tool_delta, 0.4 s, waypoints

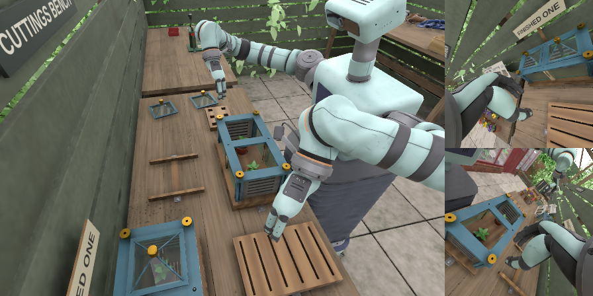R -14 422 728, 0 100 0, 24 0 -97, 32, tips 12 17 104, 20 61 105, 6 61 105. L 104 397 211, 0 100 0, 55 0 84, 33, tips 12 -16 104, 20 -62 105, 5 -62 105. Base. Camera 690, -1 69 72, 100 1 0

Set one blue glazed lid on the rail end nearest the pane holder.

R500501500500500500500t500500500i500500500m500500500 L499500500500500500501t500500500i500500500m500499500 B499446541
